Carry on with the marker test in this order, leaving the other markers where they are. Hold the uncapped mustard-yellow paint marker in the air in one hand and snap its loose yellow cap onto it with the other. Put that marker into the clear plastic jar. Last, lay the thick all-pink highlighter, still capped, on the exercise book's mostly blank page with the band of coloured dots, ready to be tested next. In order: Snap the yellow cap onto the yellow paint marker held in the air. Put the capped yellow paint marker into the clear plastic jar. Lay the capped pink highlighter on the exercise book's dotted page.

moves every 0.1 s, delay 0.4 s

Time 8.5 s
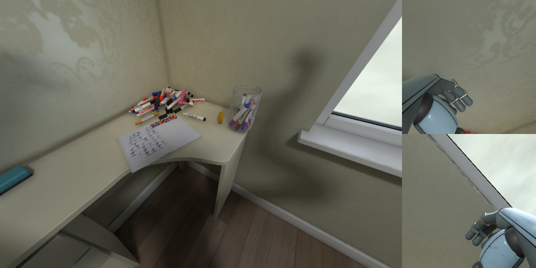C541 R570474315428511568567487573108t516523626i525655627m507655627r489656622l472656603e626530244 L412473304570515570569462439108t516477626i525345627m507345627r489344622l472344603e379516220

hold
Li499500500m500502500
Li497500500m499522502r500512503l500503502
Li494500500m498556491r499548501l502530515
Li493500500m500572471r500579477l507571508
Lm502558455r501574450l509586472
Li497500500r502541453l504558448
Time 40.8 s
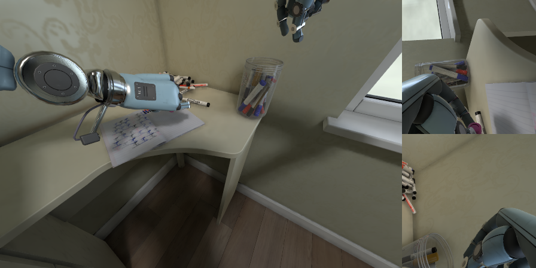C541 R549505341532591526473483595006t517568626i516611627m507570581r490563572l479561563e605512281 L478551338480560577402492481000t517427626i517398627m507431566r490435558l478437551e409479250

Lt501491497i502511498m500500498r499499498l500500499
Lt501492498i501510498m500500499r499500499
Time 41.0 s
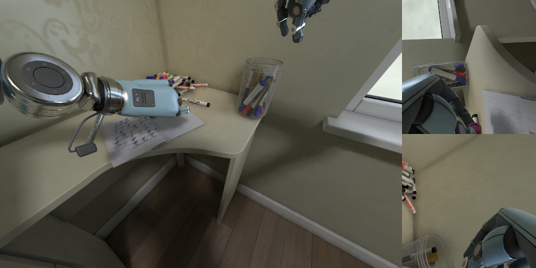C541 R549506341532591526473483595006t517568626i516611627m507570581r490563572l479561563e606512281 L478552334479562576403493478000t517427626i517398627m507431566r490435558l478437551e407479248

L500502500l501500500
L500508500t501491497r500500501
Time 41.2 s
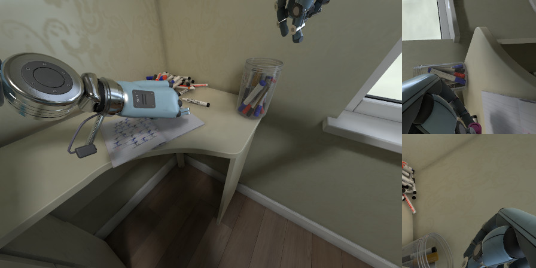C541 R549506341532591526473483595006t517568626i516611627m507570581r490563572l479561563e606512281 L478553334479562575403492479000t517427626i517398627m507431566r490435558l478437551e407480248

L500515499501500500500e495511508
L500518499502500500500e493515510
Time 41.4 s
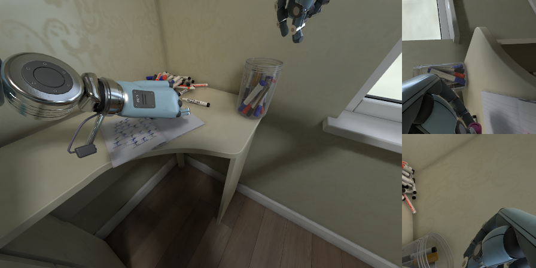C541 R549506341532591526473483595006t517568626i516611627m507570581r490563572l479561563e606512281 L478553334479562575403492479000t517427626i517398627m507431566r490435557l478437550e407479248

L500517499e493516510
L500513499e494513507
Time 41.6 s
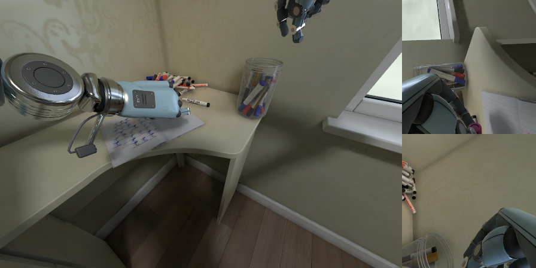C541 R549506341532591526473483595006t517568626i516611627m507570581r490563572l479561563e606512281 L478553334479562575403492479000t517428627i517398627m507431565r490435557l478437550e407480248

L500508500e497508505
L500504500e498504502
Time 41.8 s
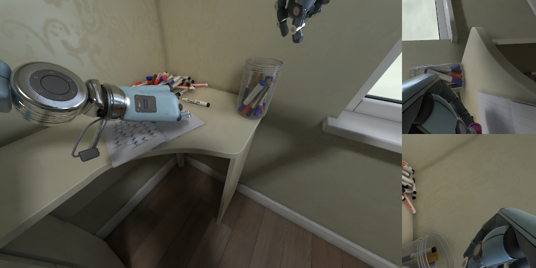C541 R549506341532591526473483595006t517568626i516611627m507570581r490563572l479561563e606512281 L478556334478562576403492479000t518427627i517397627m507431565r490435557l478437550e406482250

R500499499 Le499502501
hold
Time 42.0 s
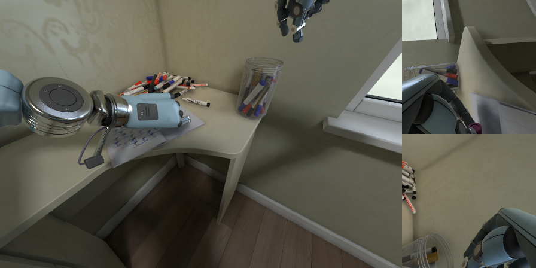C541 R549506341532591526473483595006t517568626i516611627m507570581r490563572l479561563e606512281 L478560334478561576403492479000t518427627i517397627m507431565r490435557l478437550e405485252

Li502511497
Rm499500501 Lt501494498i501507498
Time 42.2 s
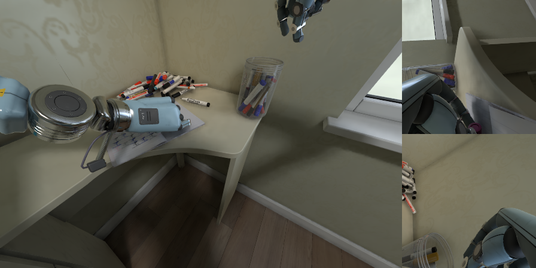C541 R549505341532591526473483595006t517568626i516611627m507570581r490563572l479561563e606512281 L478562334478561576403492479000t518427627i517397627m507431565r490435557l478437550e404487253

Lt500499500i500502500
Lt500501500i500499500l500500501
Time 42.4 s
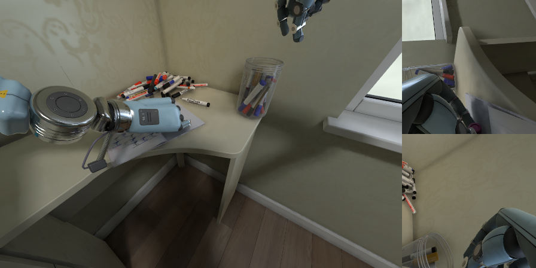C541 R549505341532591526473483595006t517568626i516611627m507570581r490563572l479561563e606512281 L478562334478561576403492479000t518427627i517397627m507431565r490435557l478437550e404487253

Lt500503500i500497500l500500501
Lt500504501i500493500m500500502r500501501
Rt499499500m500499501 Lt499511500i500491500m500501506r500503505l502502504
Rm501499500 Lt500504500m500500507r501504507l502503506
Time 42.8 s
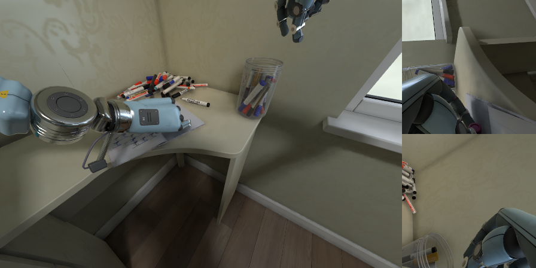C541 R549506341532591526473483595006t517568626i516611627m506570581r490563572l479561563e606512281 L478562334478561576403492479000t518428627i517397627m507431565r490435557l478437550e404487253

Rm501499500 Lt499500500i500498500m500499508r500501508l501500505
Lt499501501m500499508l501500503
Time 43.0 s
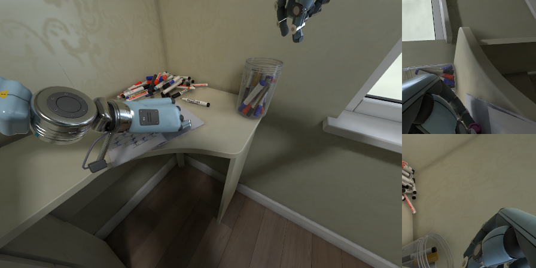C541 R549506341532591526473483595006t517568626i516611627m506570581r490563572l479561563e606512281 L478562334478561576403492479000t517429627i516395627m507431565r490435557l478437551e404487253

Lt500497499m500499507r500499503l501500502
Lt500498498m500501506r500500503l501500502
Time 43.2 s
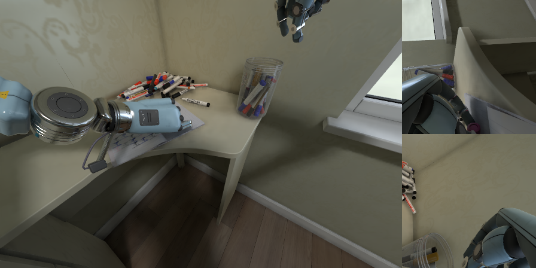C541 R549506341532591526473483595006t517568626i516611627m506570581r490563572l479561563e606512281 L478563334478561576403492479006t517433627i516390628m507432568r490436559l478438552e404487253

Lt499496498r500500503l501500502
L500497499r500500503l501500502
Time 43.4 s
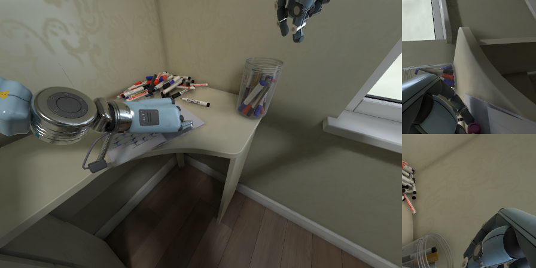C541 R549506341532591526473483595006t517567626i516611627m506569581r490563572l479561563e606512281 L478562334479561576403492479011t517436628i516387627m507431573r491439565l479440557e404487253

L500491499r500499502l501500502
L500484500r500499502l501500502e497497492
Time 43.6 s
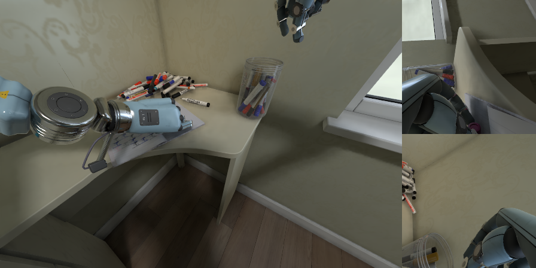C541 R549506341532591526473483595006t517567626i516611627m507569581r490563572l479561563e606512281 L478562334478561576403492479014t517439629i516388628m507429576r491438567l479439558e404487253

L500475501501502499500m500501501
L501470502502503498500
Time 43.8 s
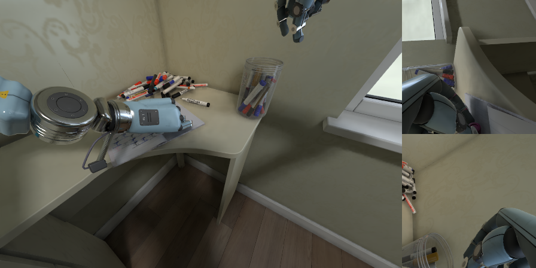C541 R549506341532591526473483595006t517567626i516611627m507569581r490563572l479561563e606512281 L478562334478561576403492479011t518436627i516388628m507430580r491438569l479439560e404487253

L502468503502504497500
L502471505502504497500
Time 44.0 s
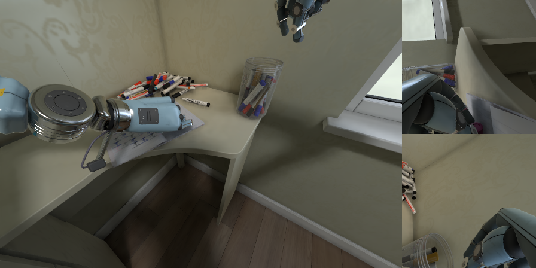C541 R549506341532591526473483595006t517567626i516611627m507569581r490563572l479561563e606512281 L478561334479561576403492479010t517436627i516388628m507430580r491438570l479440561e404486252

L501479504502503497500
L501486502501502498500
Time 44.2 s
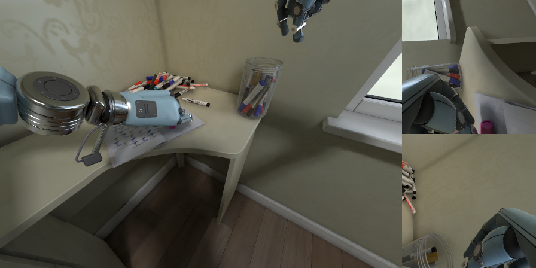C541 R549506341532591526473483595006t517567626i516611627m507569581r490563572l479561563e606512281 L478556334480561577402493480010t517435627i516388628m507430581r491437571l480440562e403486250

L500493501501501499500
hold
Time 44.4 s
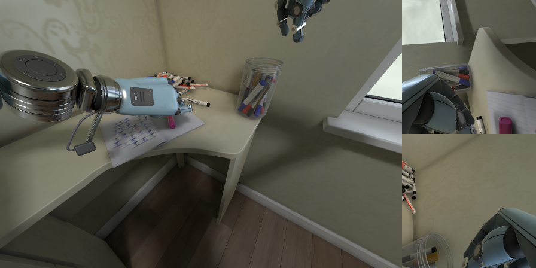C541 R549506341532591526473483595006t517567626i516611627m507569581r490563572l479561563e605512281 L479549335483560578402495483010t517435627i516388628m507430581r491437572l480440562e402485247

hold
hold
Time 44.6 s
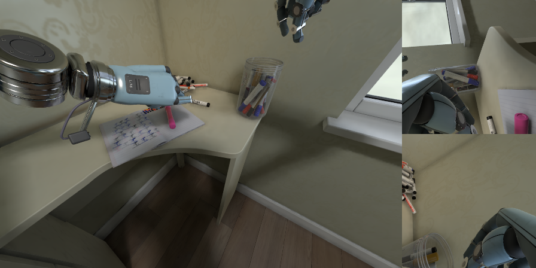C541 R549506341532591526473483595006t517567626i516611627m507569581r490563572l479561563e606512281 L479544336487559579401498485010t517435627i516388628m507430581r491437572l480440562e401485246

hold
Rm499500501
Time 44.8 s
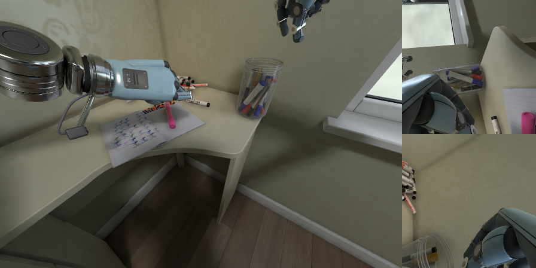C541 R549506341532591526473483595006t517567626i516611627m507569581r490563572l479561563e606512281 L479542336488559580401499486010t517435627i516388628m507430581r491437572l480440562e401485245

hold
hold
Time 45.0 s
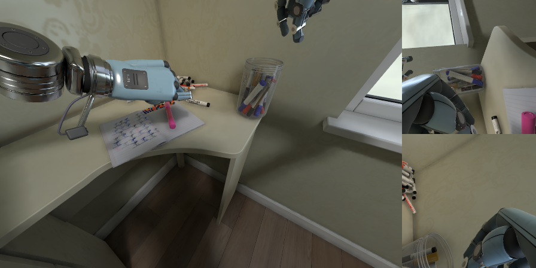C541 R549506341532591526473483595006t517567626i516611627m507569581r490563572l479561563e606512281 L479542336488559580401499486010t517435627i516388628m507430581r491437572l480440562e401485245

hold
hold
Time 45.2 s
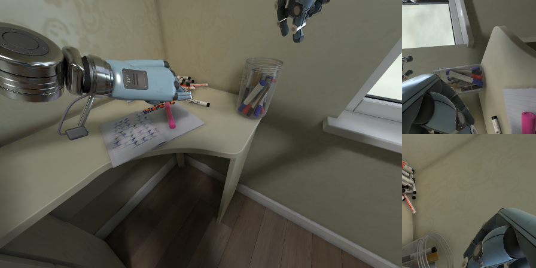C541 R549506341532591526473483595006t517567626i516611627m507569581r490563572l479561563e606512281 L479542336488559580401499486010t517435627i516388628m507430581r491437572l480440562e401485245

hold
hold
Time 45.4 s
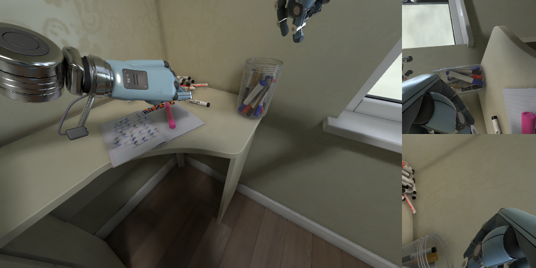C541 R549506341532591526473483595006t517567626i516611627m506569581r490563572l479561563e606512281 L479542336488559580401499486010t517435627i516388628m507430581r491437572l480440562e401485245

hold
Rm501500500
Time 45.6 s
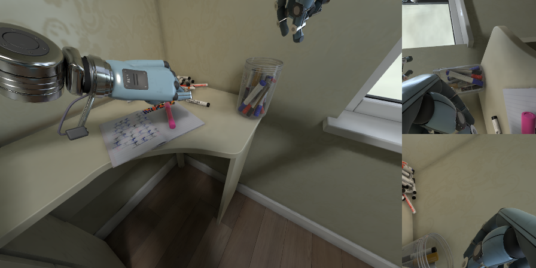C541 R549506341532591526473483595006t517567626i516611627m506569582r490563572l479561563e606512281 L479542336488559580401499486010t517435627i516388628m507430581r491437572l480440562e401485245

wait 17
Rm499500500
Rt500499500
done
